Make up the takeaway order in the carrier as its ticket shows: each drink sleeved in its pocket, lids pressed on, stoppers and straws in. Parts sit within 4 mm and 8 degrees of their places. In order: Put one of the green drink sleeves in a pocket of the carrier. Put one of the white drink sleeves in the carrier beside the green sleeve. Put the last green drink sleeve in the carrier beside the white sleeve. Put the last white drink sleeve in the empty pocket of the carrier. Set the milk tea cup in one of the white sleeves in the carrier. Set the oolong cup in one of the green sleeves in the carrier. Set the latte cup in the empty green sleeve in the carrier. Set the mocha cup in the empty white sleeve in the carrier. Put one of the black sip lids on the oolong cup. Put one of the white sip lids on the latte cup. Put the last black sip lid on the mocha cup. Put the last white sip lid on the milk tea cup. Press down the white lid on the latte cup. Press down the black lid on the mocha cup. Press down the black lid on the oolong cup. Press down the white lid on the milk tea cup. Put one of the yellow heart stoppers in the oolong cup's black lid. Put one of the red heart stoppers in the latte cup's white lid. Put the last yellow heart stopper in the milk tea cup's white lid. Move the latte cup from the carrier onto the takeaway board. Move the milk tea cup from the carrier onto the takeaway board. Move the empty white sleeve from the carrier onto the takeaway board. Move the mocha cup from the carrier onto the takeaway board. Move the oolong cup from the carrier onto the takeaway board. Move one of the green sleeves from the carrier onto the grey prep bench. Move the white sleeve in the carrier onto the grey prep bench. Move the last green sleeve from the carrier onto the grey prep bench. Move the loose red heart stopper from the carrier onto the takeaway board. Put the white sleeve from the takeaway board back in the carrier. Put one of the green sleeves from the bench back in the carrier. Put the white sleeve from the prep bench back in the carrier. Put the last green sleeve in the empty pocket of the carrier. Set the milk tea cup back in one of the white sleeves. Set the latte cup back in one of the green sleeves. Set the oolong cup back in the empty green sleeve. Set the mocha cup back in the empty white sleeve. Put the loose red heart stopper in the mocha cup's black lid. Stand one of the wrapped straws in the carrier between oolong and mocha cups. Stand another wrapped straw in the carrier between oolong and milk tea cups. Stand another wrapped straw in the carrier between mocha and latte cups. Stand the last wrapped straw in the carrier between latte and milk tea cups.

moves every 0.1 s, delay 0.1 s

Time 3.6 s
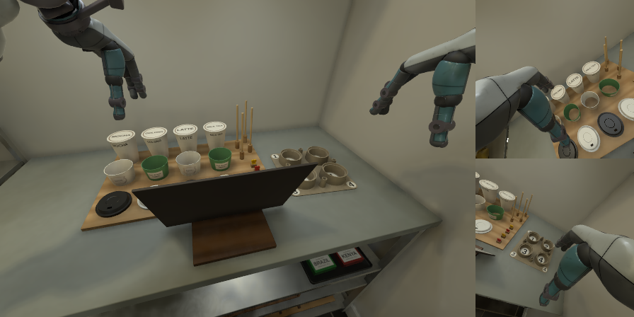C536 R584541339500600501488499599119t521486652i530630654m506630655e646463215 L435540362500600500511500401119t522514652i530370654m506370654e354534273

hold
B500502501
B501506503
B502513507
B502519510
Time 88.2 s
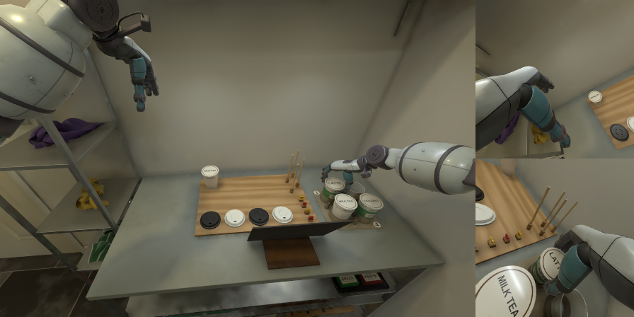C536 R618660418503600503441499581079t521509653i534608654m509608655e650559296 L432548394500600500511500401119t522514652i530370654m506370654e367559301

Rt500502500i500499500m500499500
R500500500t500499500i500501500m500501500
hold
Rt500499500i500501500m500501500
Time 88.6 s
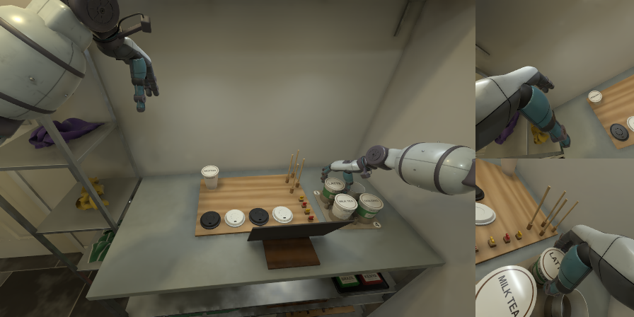C536 R618661418503600503441500581082t521507653i534609654m509609655e650559296 L432548394500600500511500401119t522514652i530370654m506370654e367559301

R499499499i500501500m500501500
R499490500t500497500i500503500m500503500
R499478500t501493500i500506500m500506500
R497464500t501489500i500509500m500509500
R492456500500502500500t501488500i500510500m500511500e507478493
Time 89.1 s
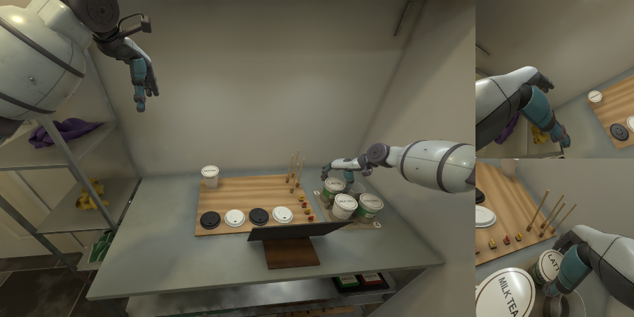C536 R617656418503600503441500581089t521503653i534613654m509613655e651557295 L432548393500600500511500401119t522514652i530370654m506370654e367559301

R480456500500504500500t500494500m500507500e504475497
R468462501499506501500i500503500
R458469502499509501500
R452480501499510500500t500501500
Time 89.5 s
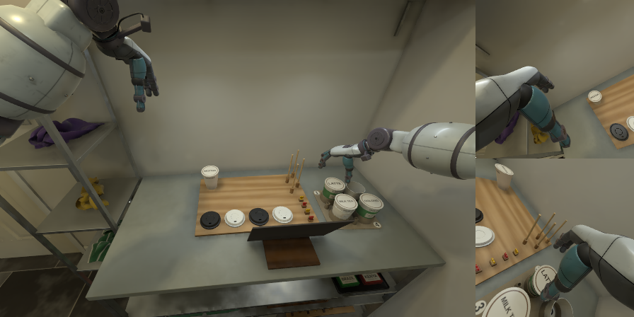C536 R609638418503600503446499584109t521493653i534622654m509622655e653548293 L432547393500600500511500401119t522514652i530370654m506370654e367559301

R448486502500510500500e490483514
R447490502500510500500e486484518
R446494502500511501500e483489521
R446496503500511501500e481491522
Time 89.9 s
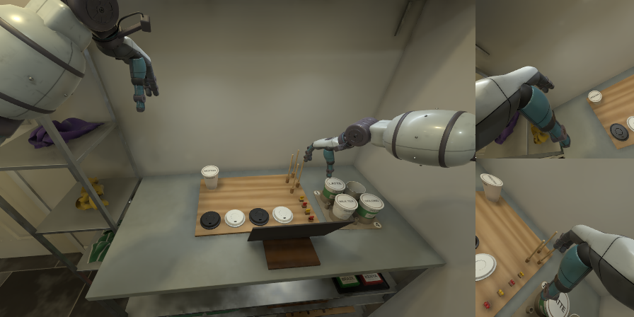C536 R588631418503600502459500591108t521494653i534622655m509622655e649541298 L432548393500600500511500401119t522514652i530370654m506370654e367559301

R447501503500511500500e478495525
R447502504500511500500e475498527
R446502505500511501500e472500529
R446503505500511501500e469501530
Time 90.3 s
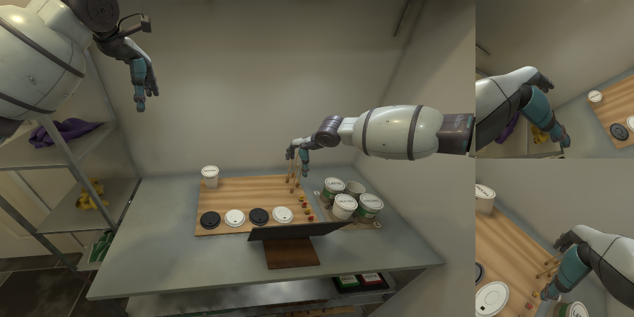C536 R564630420503600501475499597108t521494653i534622655m509622655e639538310 L432548393500600500511500401119t522514652i530370654m506370654e367559301

R447505506500511500500e465502530
R447504508501511500500e462502530
R447504508501511500500e459503530
R448507507500510500500e456506529
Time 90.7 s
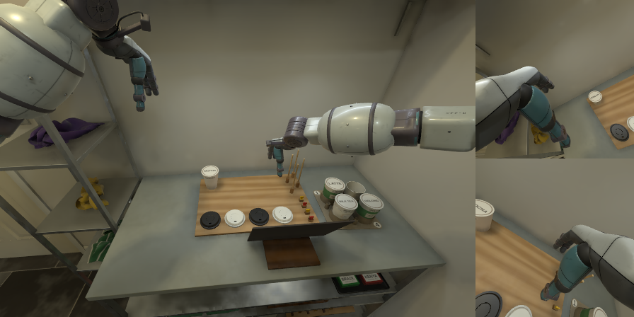C536 R540632423502600501492499600108t521494653i534622655m509622655e624539323 L432547393500600500511500401119t522514652i530370654m506370654e367559301

R447504510500510500500e453505527
R448504511500511500500e450505526
R448507510500511500500e448507525
R448506511501511500500e446508522
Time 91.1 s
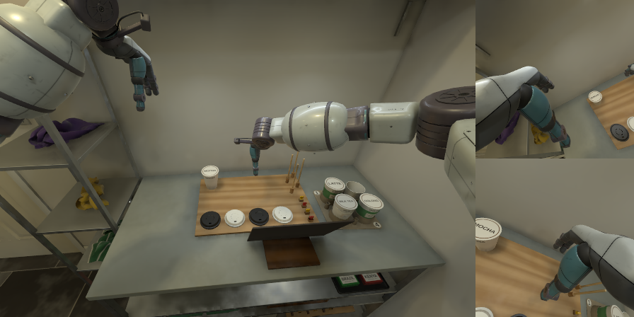C536 R517634427501600500509500600108t521494653i534622655m509622655e603541335 L432548393499600500511500401119t522514652i530370654m506370654e367559301

R448503513501510500500e444508518
R448504513501510500500e441509515
R448506512501511500500e439512513
R448507513501511500500e437514510
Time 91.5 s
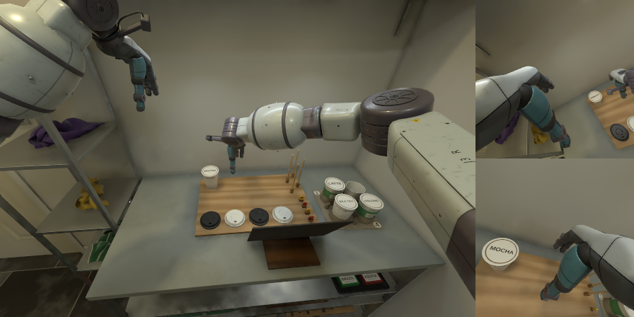C536 R495636432501600500525500597108t521494653i534622655m509622655e579545343 L432548393500600500511500401119t522514652i530370654m506370654e367559301

R449509514500510500500e435516506
R451512514501509500500e434518502
R459517511501508500500e441521498
R470522508501506500500e452522496
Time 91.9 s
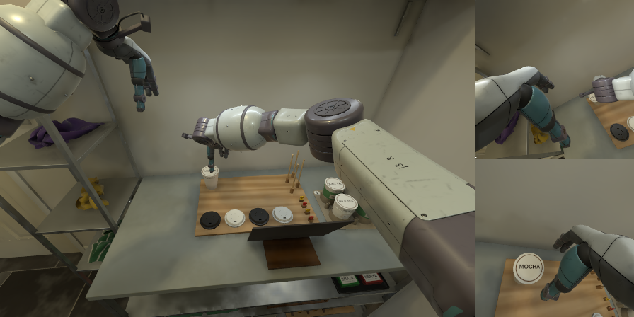C536 R472640437500600499540501592108t521494653i534622655m509622655e551552346 L432548393500600500511500401119t522514652i530370654m506370654e367559301

R484520506501504500500
R495516503
R501509501
hold
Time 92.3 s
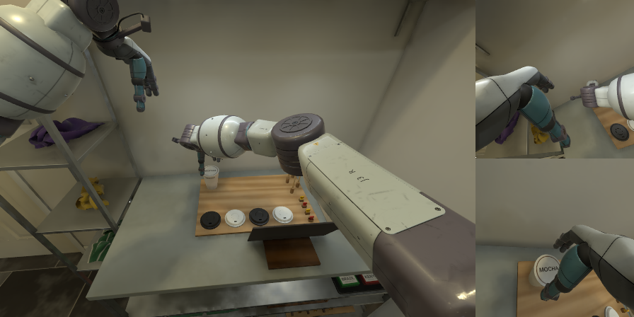C536 R463649440500600499546501589108t521494653i534622655m509622655e536560344 L432548393500600500511500401119t522514652i530370654m506370654e368559301

hold
hold
R500501500
hold
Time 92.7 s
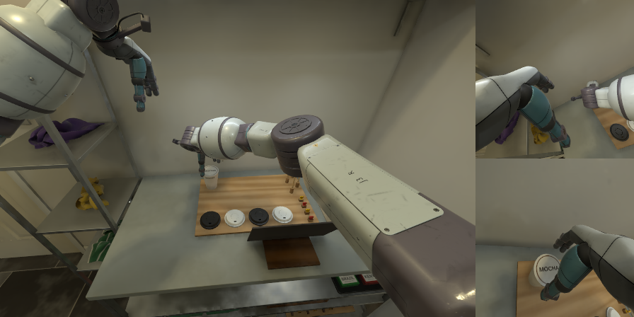C536 R463650440500600500546500589108t521494653i534622655m509622655e536560344 L432548393500600500511500401119t522514652i530370654m506370654e367559301

hold
hold
hold
R501500500
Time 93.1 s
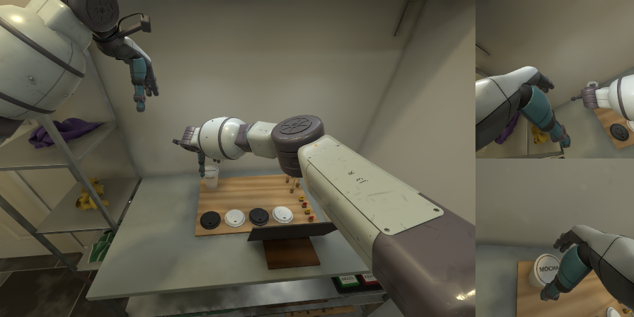C536 R464650440500600500546500589108t521494653i534622655m509622655e536560344 L432548393500600500511500401119t522514652i530370654m506370654e367559301

hold
R500500501
hold
hold
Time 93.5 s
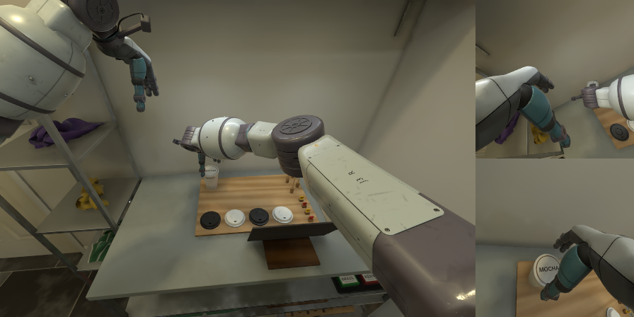C536 R464650440500600500546500589108t521494653i534622655m509622655e536560344 L432548393500600500511500401119t522514652i530370654m506370654e367559301

R499511498t500504500i500496500m500497500
R499522497t500508500i500493500m500494500
R499523497t500510500i500490500m500491500
R499514499t500511500i500490500m500489500
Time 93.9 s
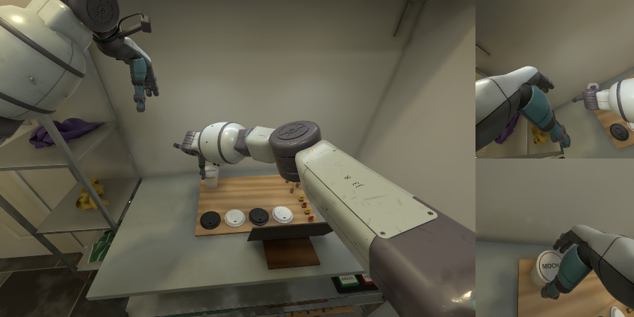C536 R464656439500600500546500589097t522500653i534617655m509618655e535563344 L432548393500600500511500401119t522514652i530370654m506370654e367559301

R499506501t500511500i500490500m500489500
Rt500501500i500495500m500490500
Rt500498500i500501500m500495500
Rt500503500i500498500m500500499
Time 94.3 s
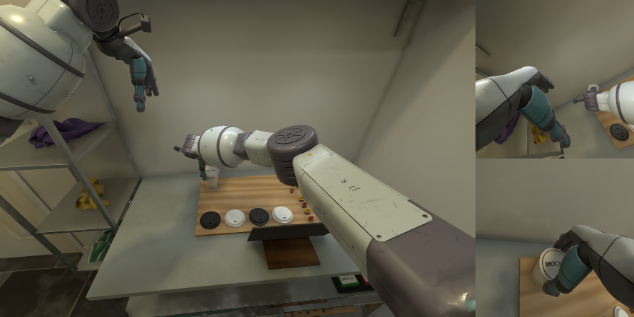C536 R463658439500600500546500589081t522506653i534608655m509607655e534566343 L432548393500600500511500401119t522514652i530370654m506370654e367559301

Rt500509500i500497500m500500499
Rt500512500i499495500m500498499
Rm500496500
Rt501510500i499493500m500494500
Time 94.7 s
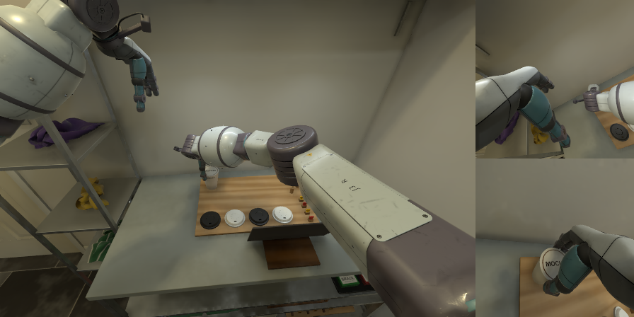C536 R463658439500600500546500589079t521508653i534608654m509608654e534566343 L432548393500600500511500401119t522514652i530370654m506370654e367559301

hold
R501498500
R502490499t500510500i500494500
R505481498e512483505
